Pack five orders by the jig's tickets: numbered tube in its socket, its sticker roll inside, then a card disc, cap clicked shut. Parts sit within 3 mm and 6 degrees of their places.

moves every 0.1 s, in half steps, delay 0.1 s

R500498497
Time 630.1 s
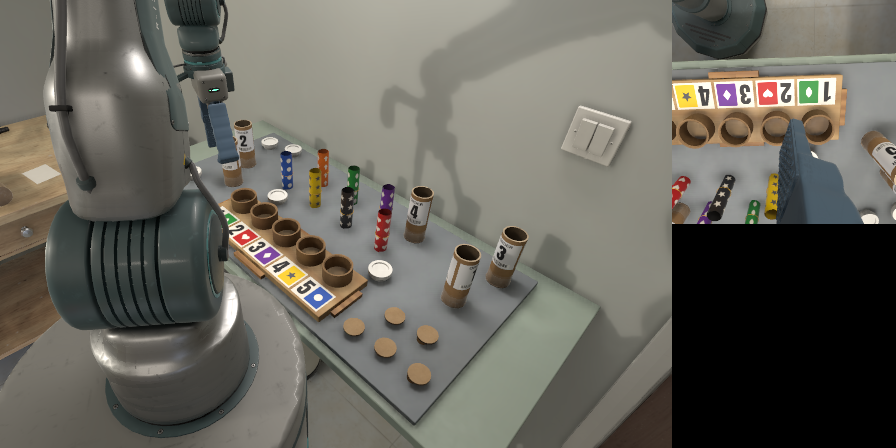C540 R443604431500600501456500590090e453477359

B498503500
B494511500
B489522500
B483533500
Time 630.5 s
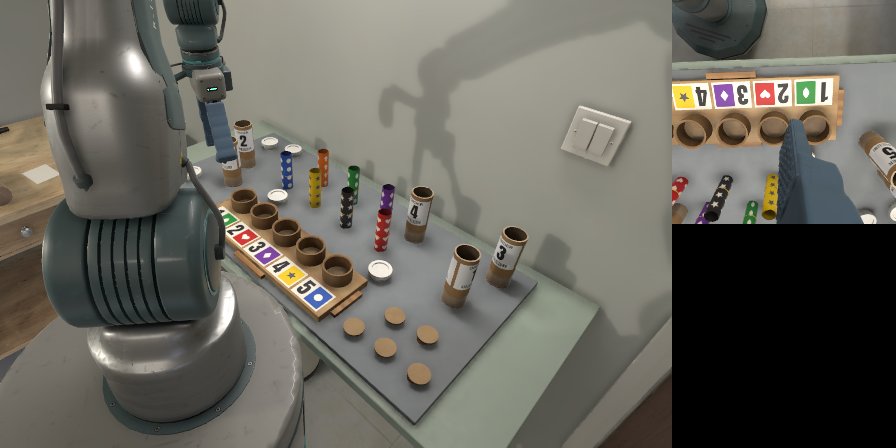C540 R440604433500600501456499590090e448477362

B478542500
R496498499 B474549500
B471554500
B470557499
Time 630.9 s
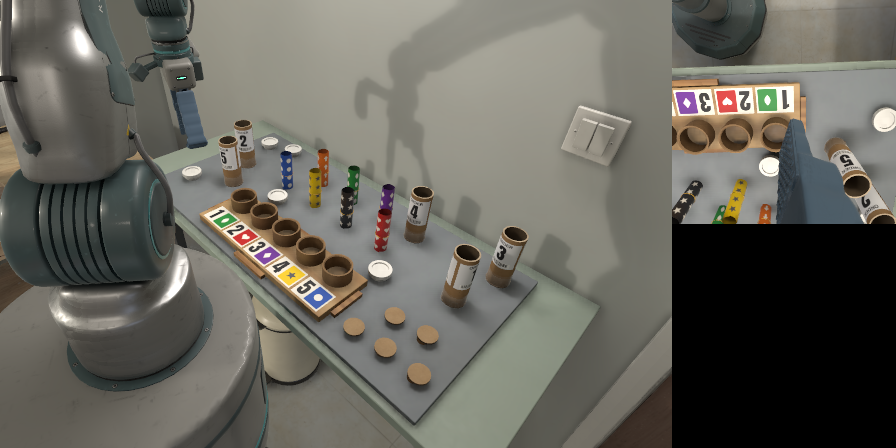C540 R421604447500600500456500590090e430477375

B470558499
B470557500
B472553500
B475547500
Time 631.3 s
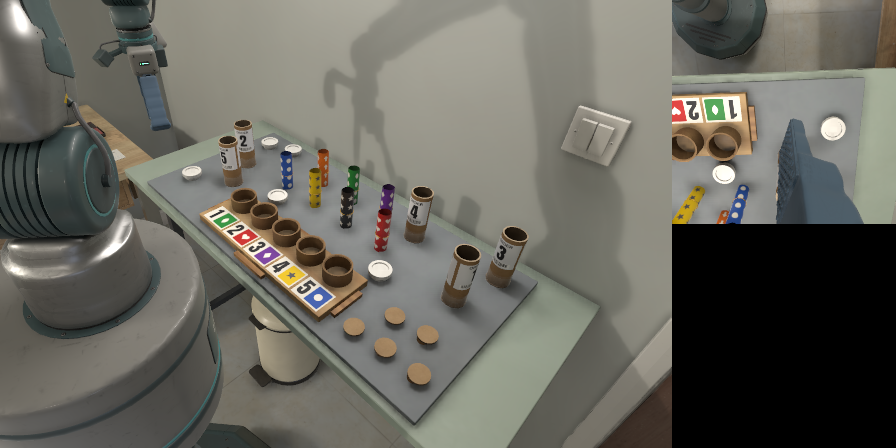C540 R399604464500600500456500590090e408477391

B479539500
B484530500
B490520500
hold
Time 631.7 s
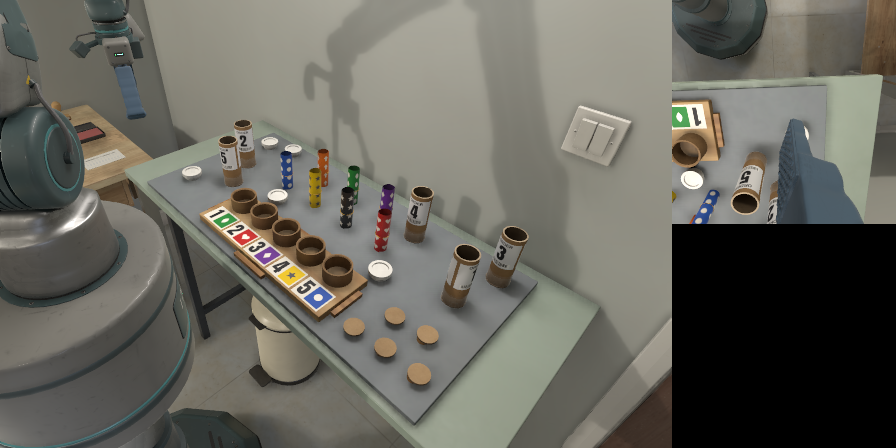C540 R386604472500600500456500590090e396477400

hold
hold
hold
hold
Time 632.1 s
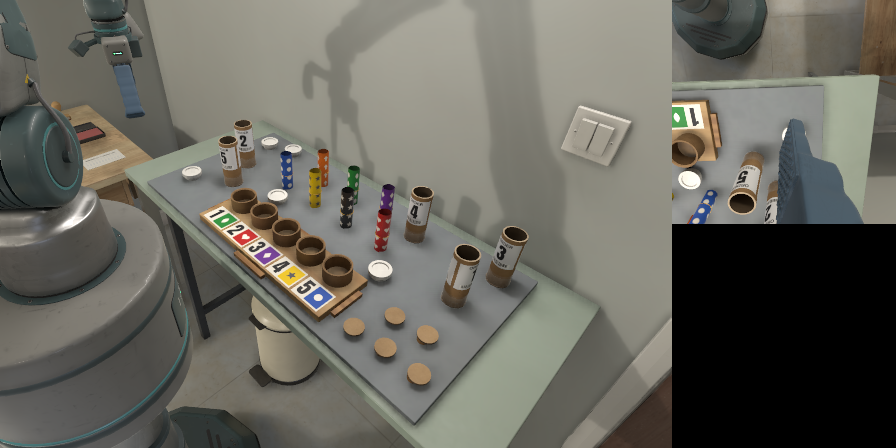C540 R387604472500600500456499590090e396477400

hold
hold
hold
R525500485
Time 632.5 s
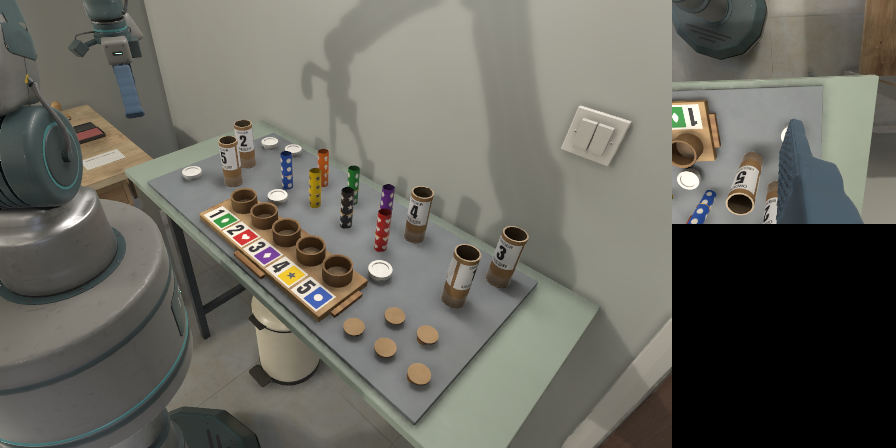C540 R387604472500600500456500590090e396477401

R553504473
R579504462
R593506456
R602506453
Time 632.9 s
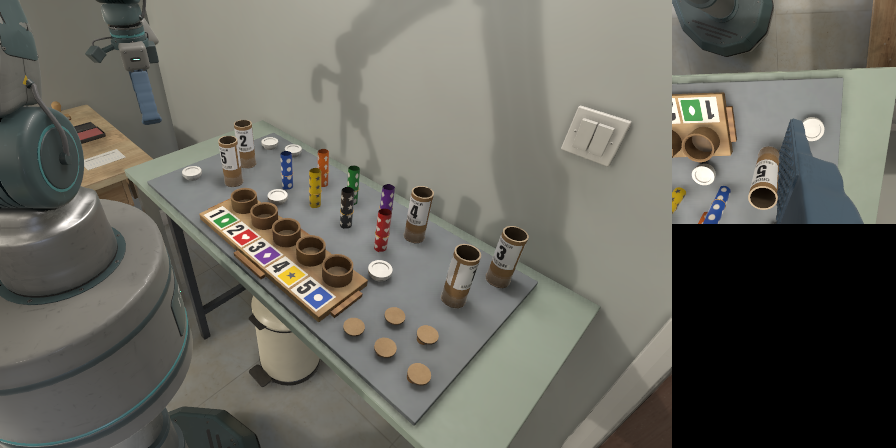C540 R402605466499600501456499590090e402475396

R602508453
R600508451
R600508451
R603506451
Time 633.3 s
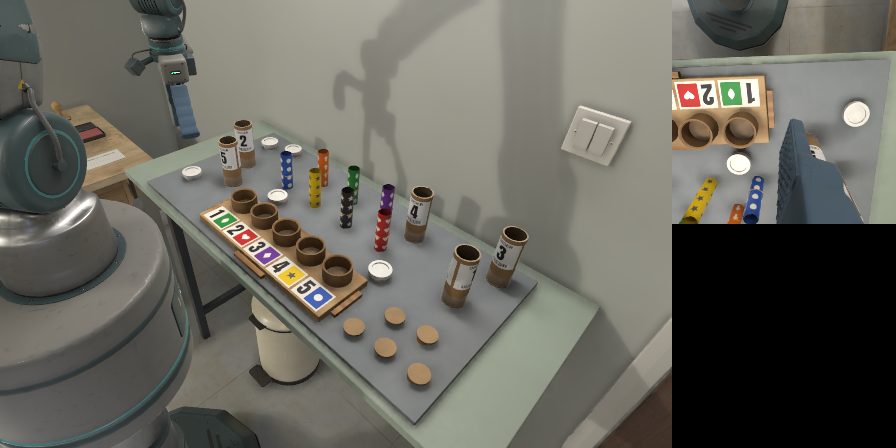C540 R424608456499600501456499590090e409474392

R603506451
R602508453
R602508453
R602508453499498499500
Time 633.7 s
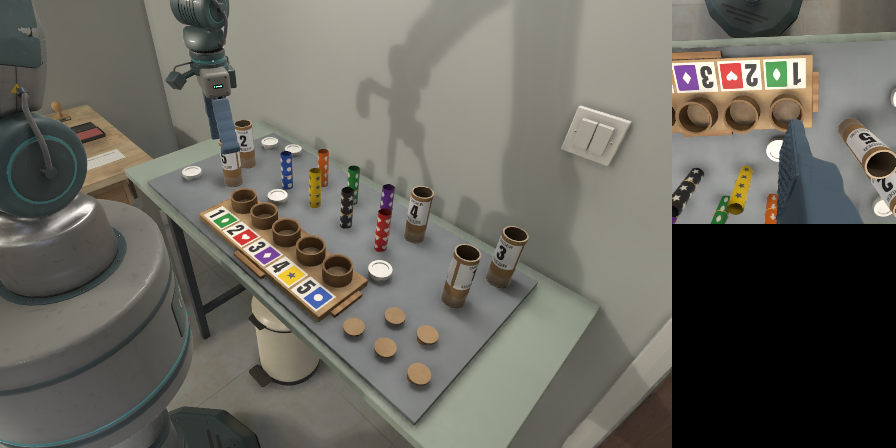C540 R446610446499600501456499590090e417474389

R603508451
R603508451
R603508454
R602508453
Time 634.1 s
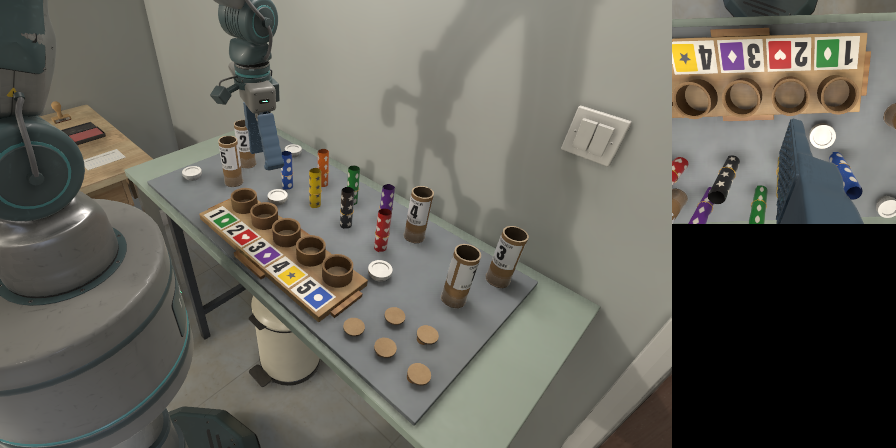C540 R468612436499600501456499590090e427476388

R602510453
R603510451
R604508453
R603508454
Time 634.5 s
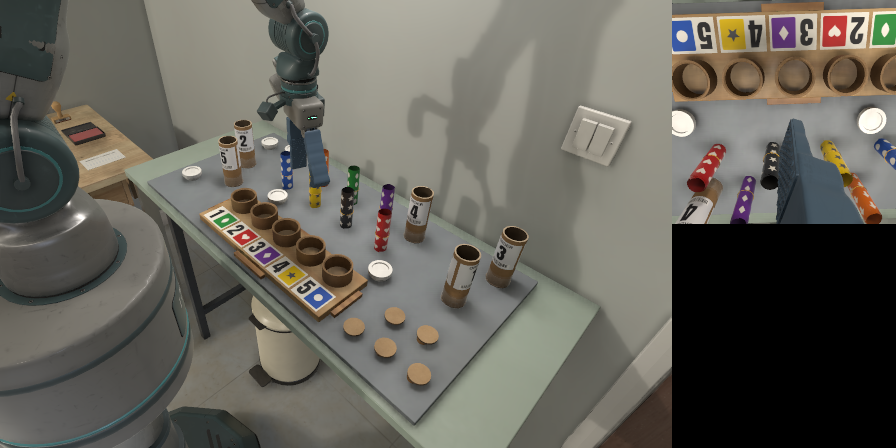C540 R490614426499600500455499590090e439480387

R603510454
R603510454
R603510454
R602510453
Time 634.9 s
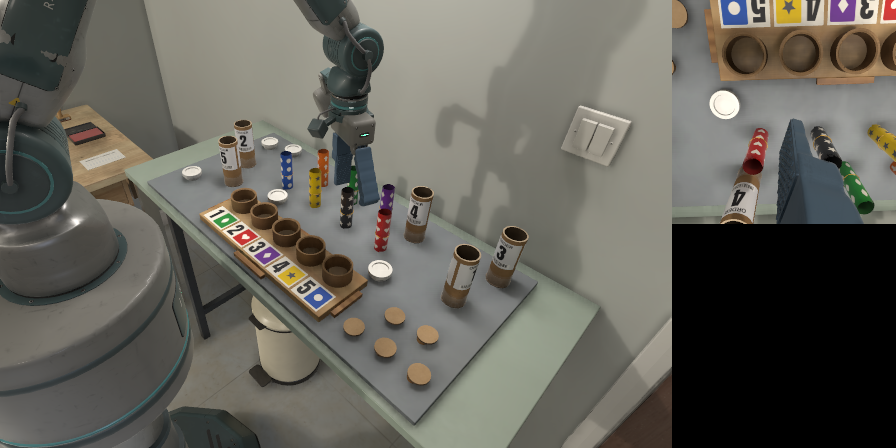C540 R512617416499600500455499590090e452486384

R603512454500498497500
R602512455
R602512455
R600512454
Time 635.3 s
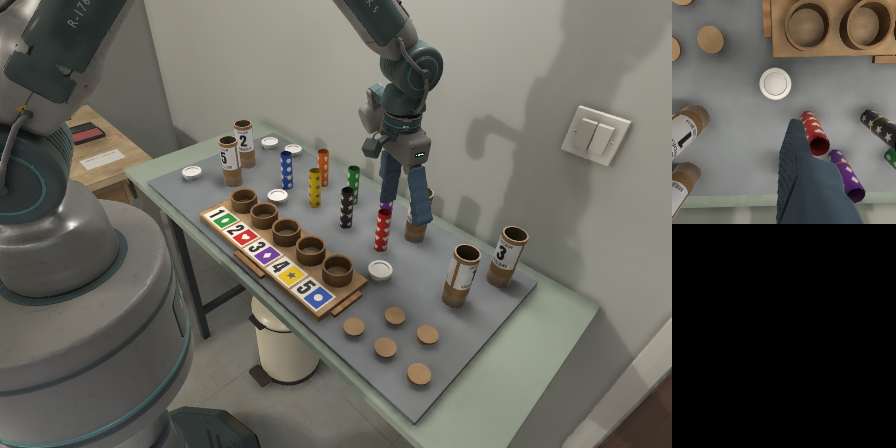C540 R534620406499600500455499589090e465494381

R599514456
R595514457
R588516462
R567516469
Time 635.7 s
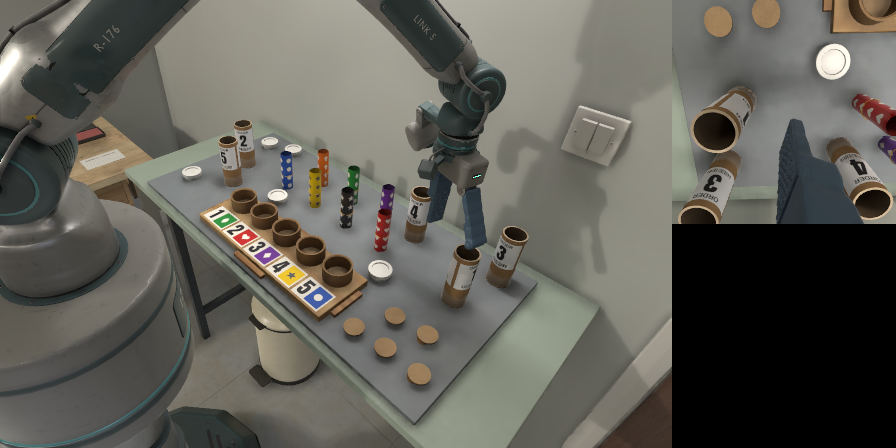C540 R555623397499600500455499589090e478506377

R545514481
R521506492
hold
hold
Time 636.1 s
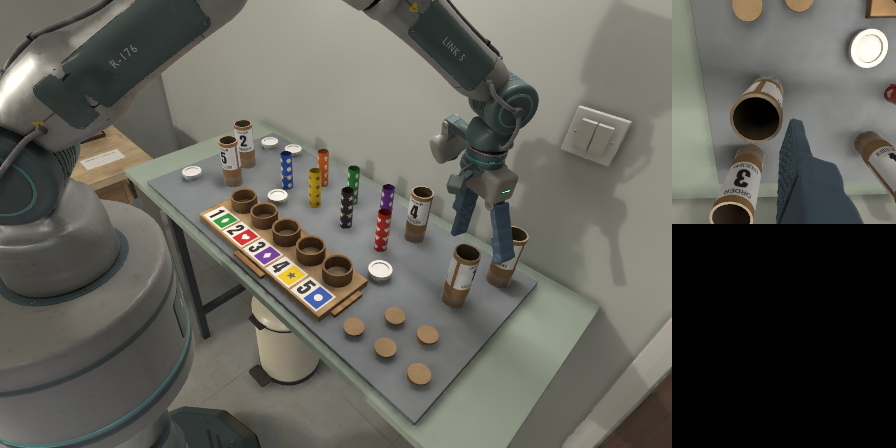C540 R561626394500600500455500589090e482511376

hold
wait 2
R496496502
hold
R496496502
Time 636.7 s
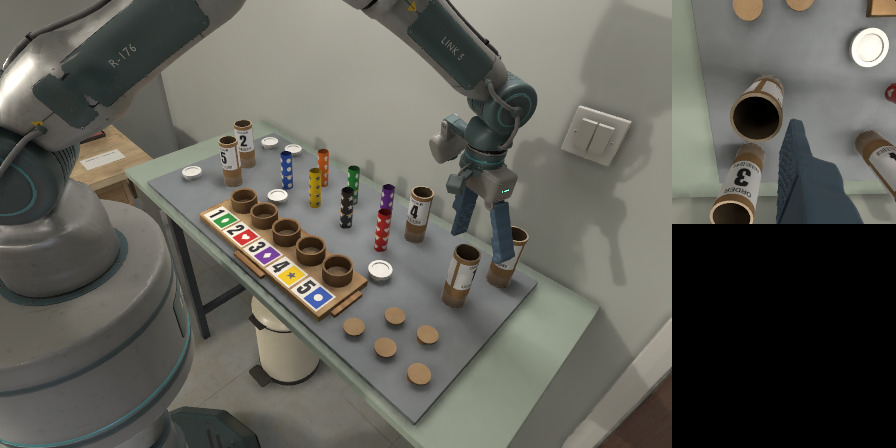C540 R561626394500600500455500589090e482510376

R496496502
hold
hold
R500518503500500500474
R502538504
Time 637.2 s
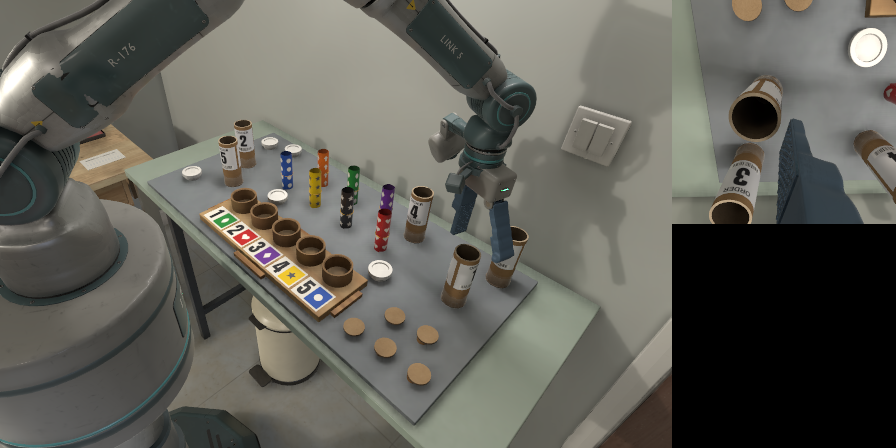C540 R561627395500600500455500589087e482511376

R500552506
R500552503
R499548499
R498538496
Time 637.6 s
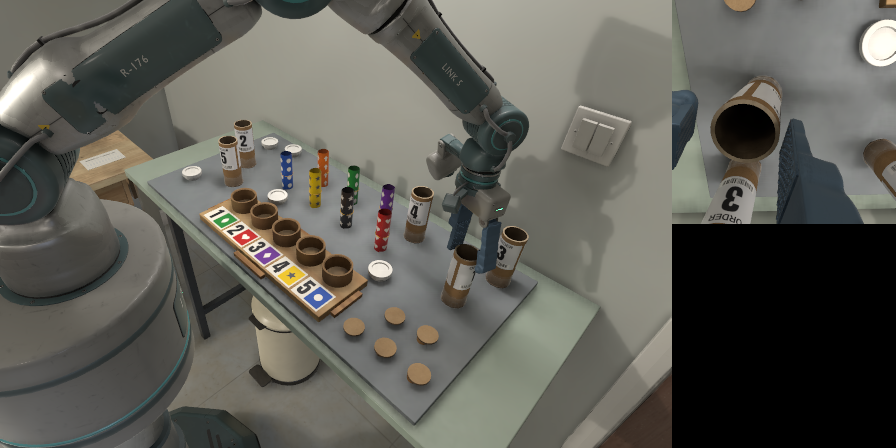C540 R562638395500600500455500589064e486518377

R497520497
hold
hold
hold
hold
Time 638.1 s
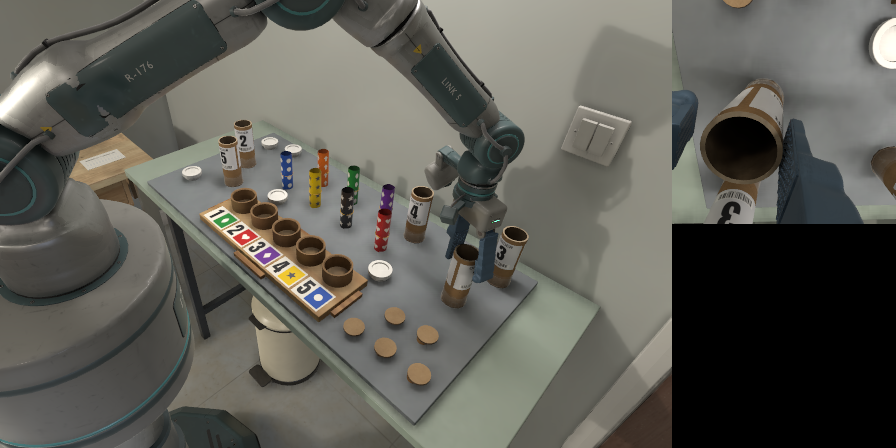C540 R562641395500600500455500589064e487519377

R497498500500500500481
hold
hold
hold
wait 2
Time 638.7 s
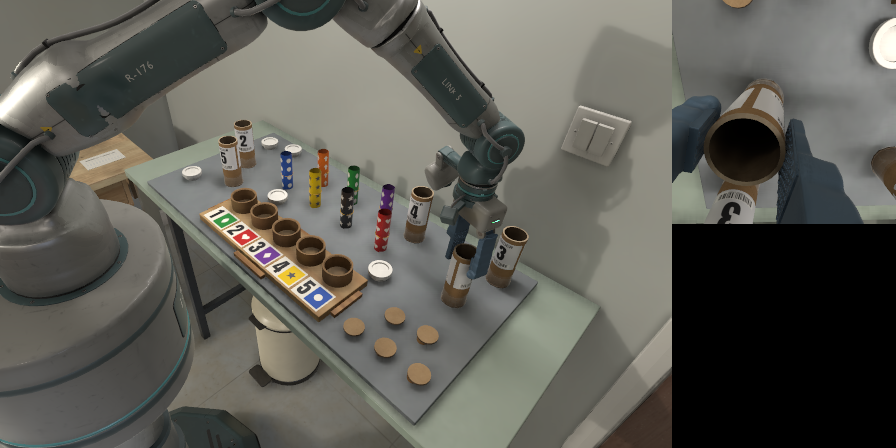C540 R562641395500600500455500589048e487519377

R489488506500500500496
R476470514
R453458527
R426456541
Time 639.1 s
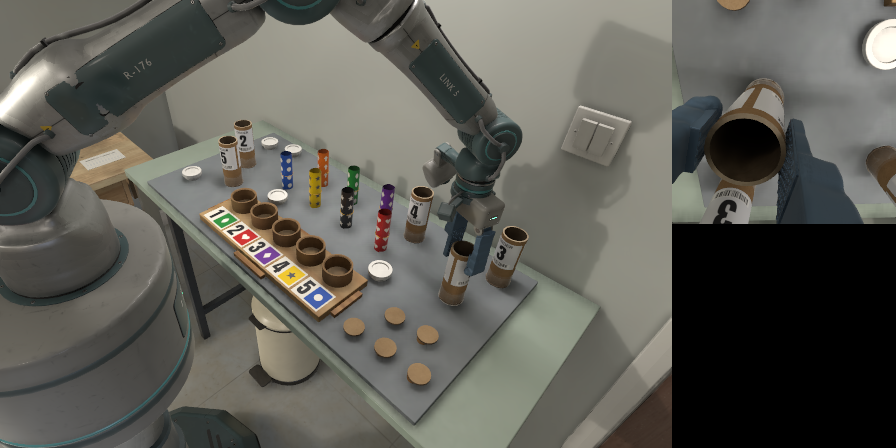C540 R559638396500600500455500589048e483513378

R410462550
R404468553
R404476553
R403478554
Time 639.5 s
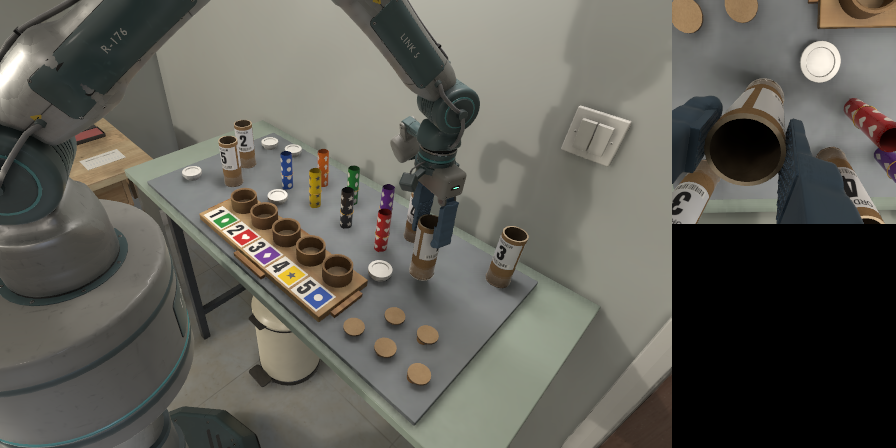C540 R538630409501600500455500589048e471501384

R403480554
R403480554
R403482554
R403484554
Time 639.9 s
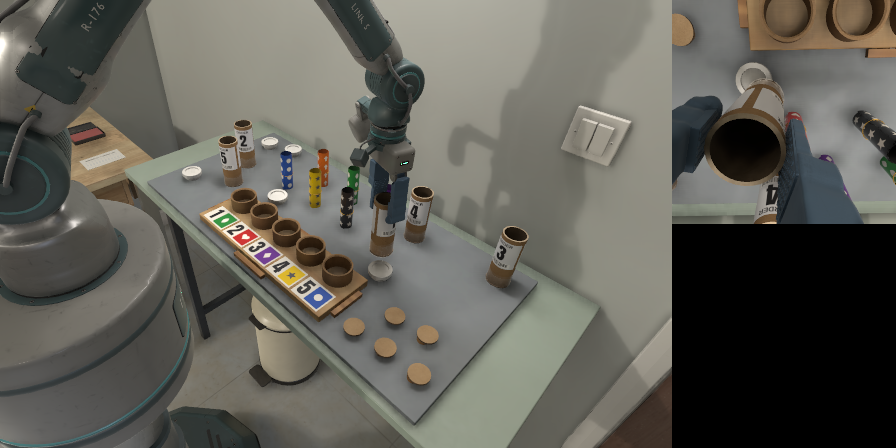C540 R520627419501600500455500589048e459492389

R404486553
R404486553
R404486553
R404486553
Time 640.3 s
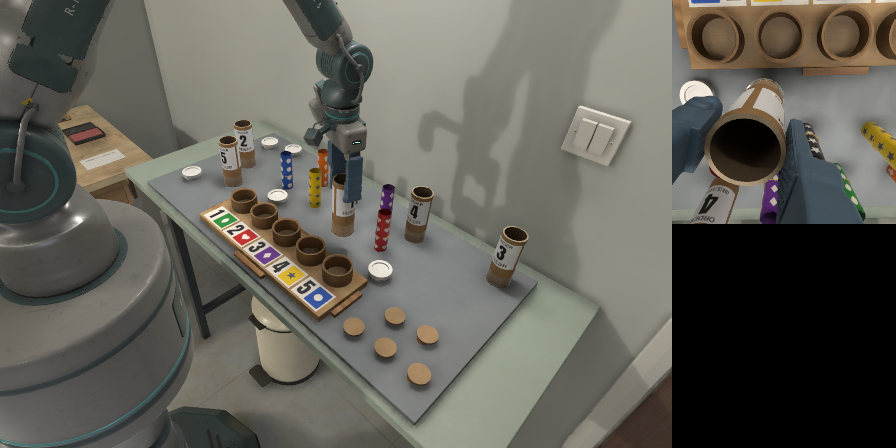C540 R497624432500600500455500589048e448487394

R404488553
R403488554
R403488554
R404490553
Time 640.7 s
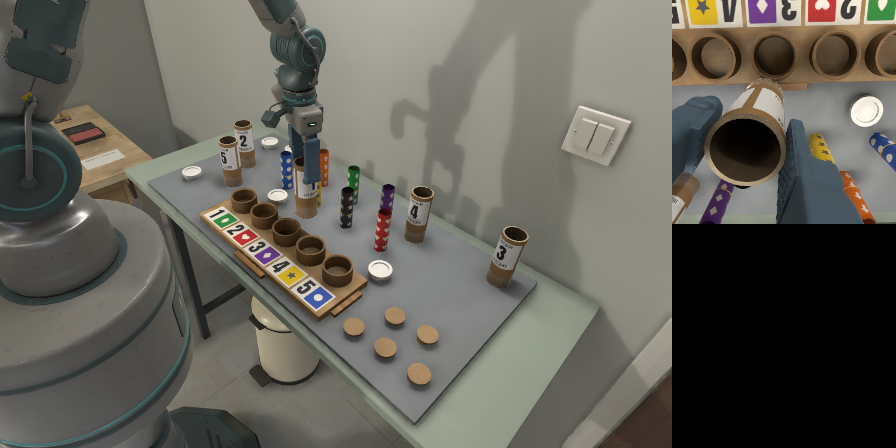C540 R479622443500600500455500589048e437483399

R404490553
R404492553
R407496553
R413500550
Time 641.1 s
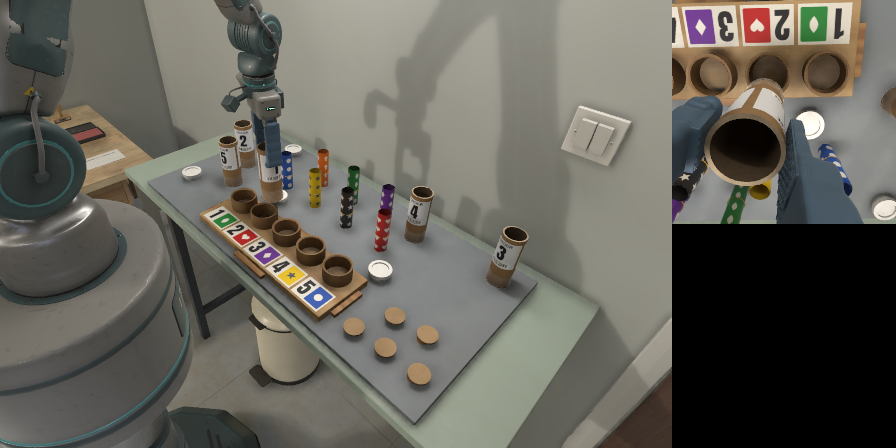C540 R458621455500600500455500589048e427482404

R426506541
R449514529
R472514515
R490506505500500500500
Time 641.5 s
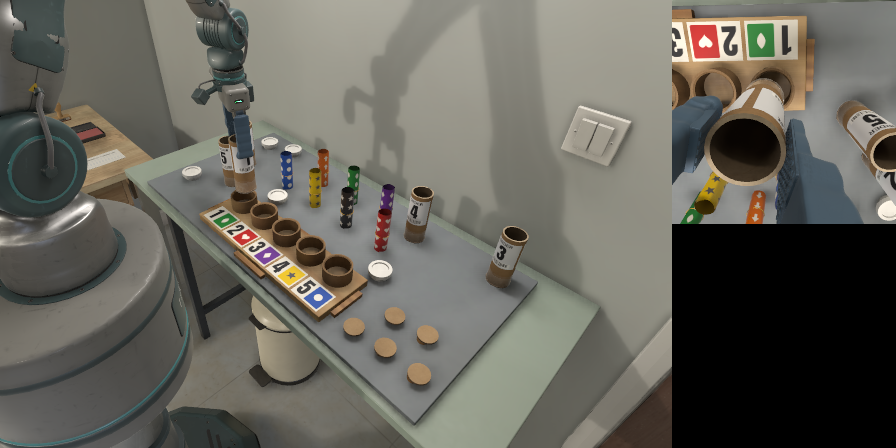C540 R445623463500600500455500589048e422484409

hold
hold
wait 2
R500498494
R501498493
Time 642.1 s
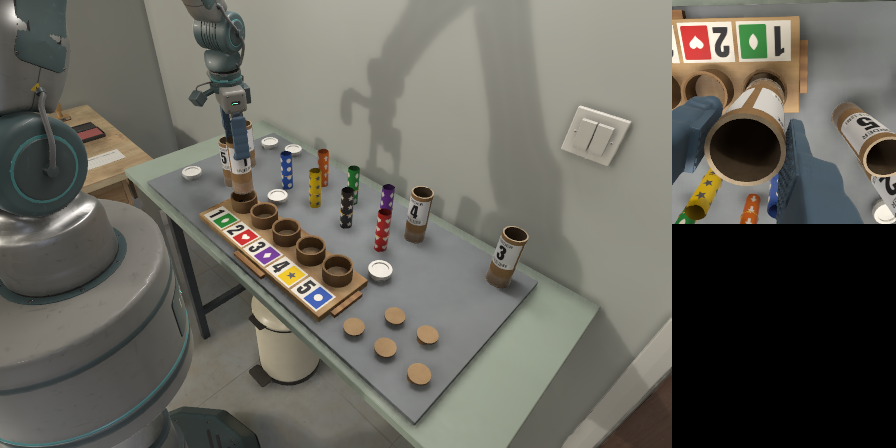C540 R444624463500600500455500589048e422484409

hold
hold
hold
R497514494501500501500
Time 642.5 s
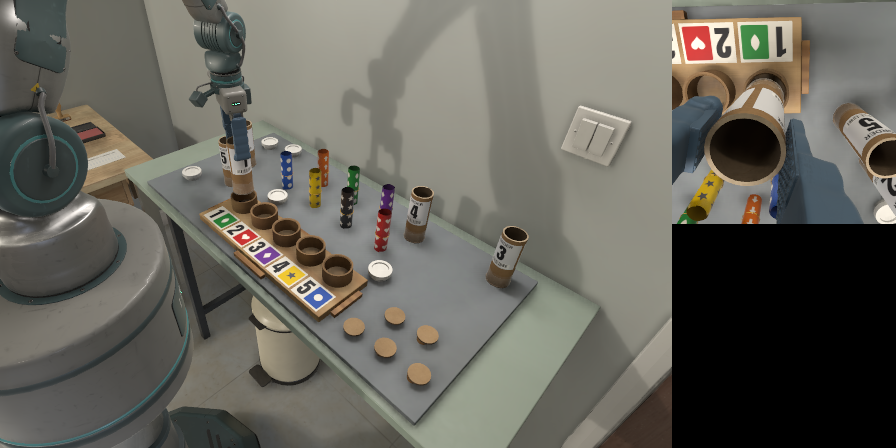C540 R444624463500600500455500589048e422484409

R497532492503500503500
R498544493504500501500
R500544497
R498538496
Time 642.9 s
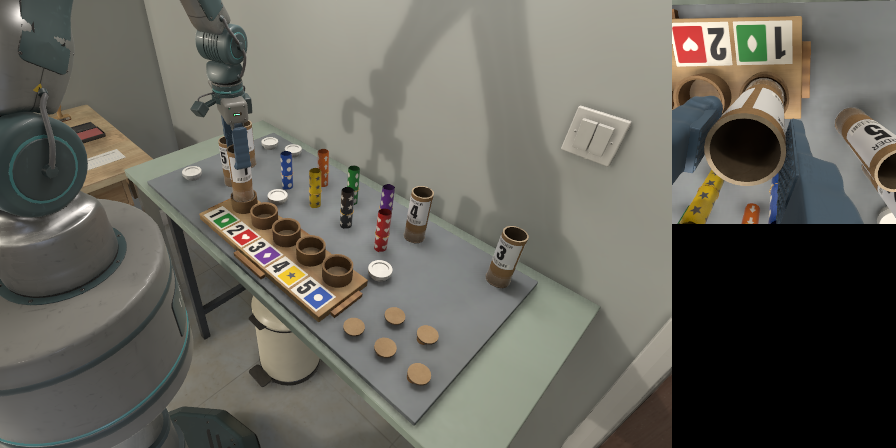C540 R444633462499600502455498589048e425488414

R498528496
R498514496
hold
hold
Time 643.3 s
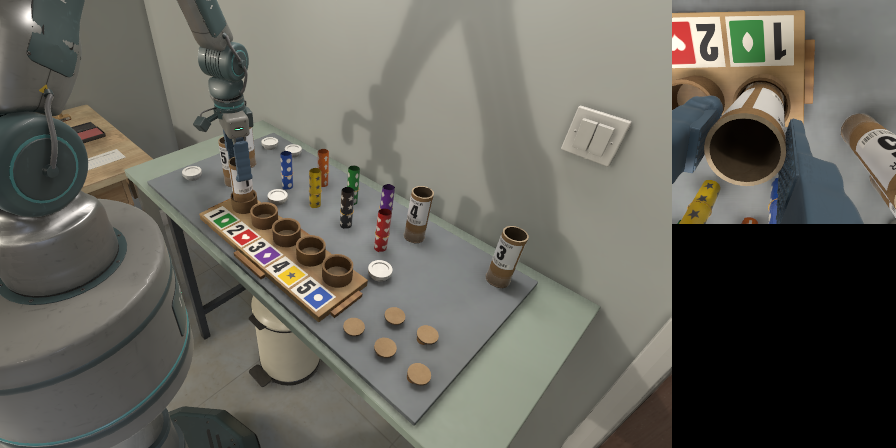C540 R444637462499600502455498589048e426490416

R500498497500500500516
hold
hold
hold
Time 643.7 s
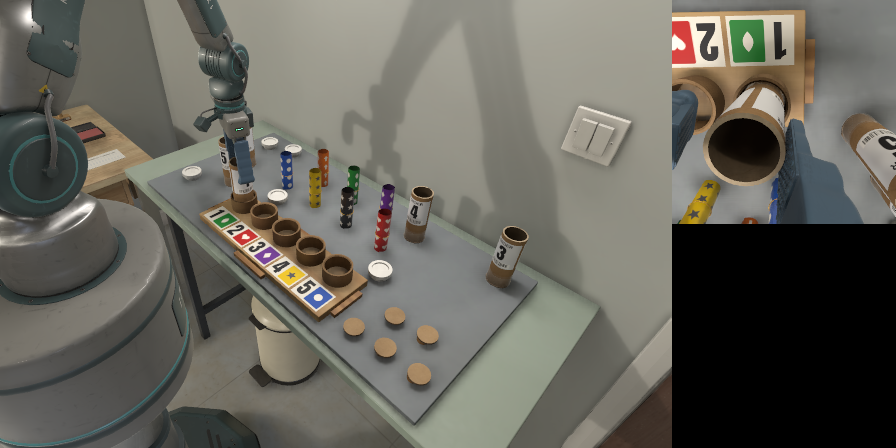C540 R444637462499600502455498589064e426490416

R499482499
R497458500
R497440500
R497438500
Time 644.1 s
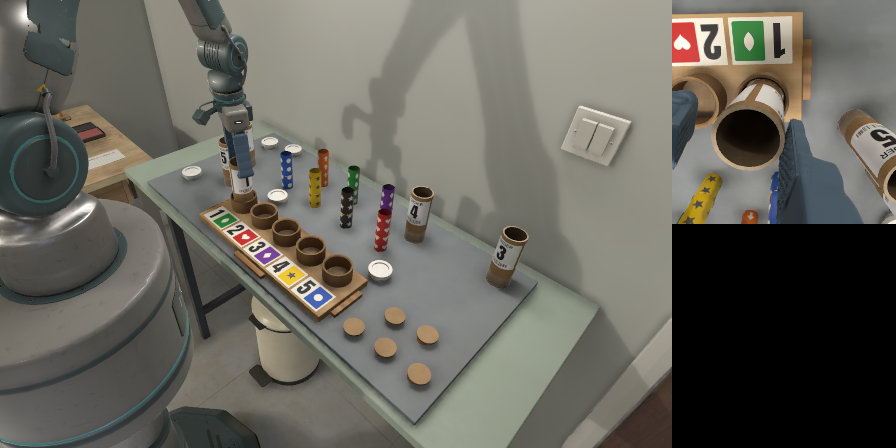C540 R444630462499600502455498589064e424486412

R496450513500498500500
R491470539500496500500
R488488568499494501500
R483500591499490501500
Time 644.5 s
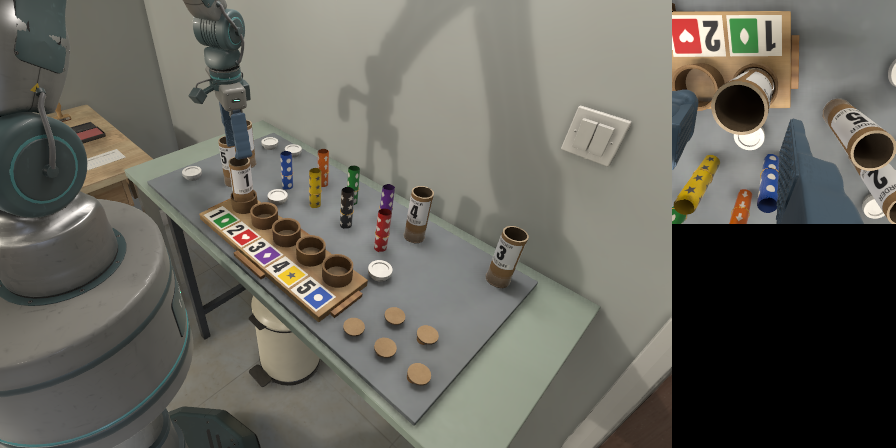C540 R442623473499600501452498587064e422486412

R481506603500488500500
R481508605501490499500
R482508604501490499500
R481508605500488500500
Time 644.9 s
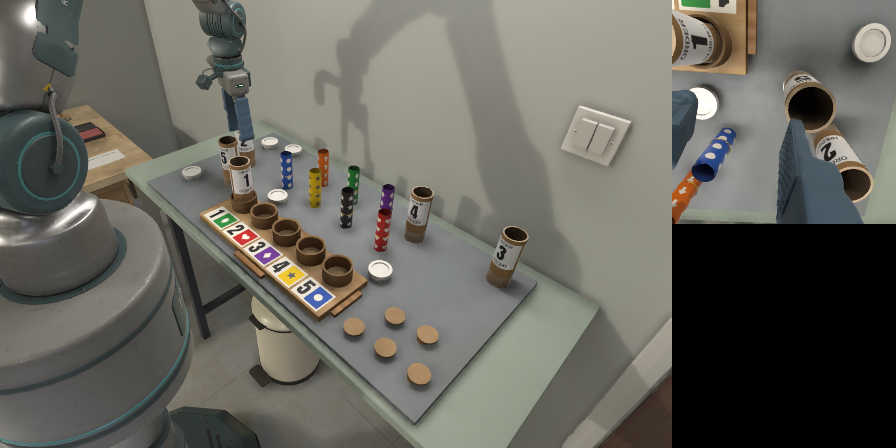C540 R438625496499600500445500583064e420496425

R481506603500490500500
R482506598501490499500
R484506581501492499500
R488504560503494500500
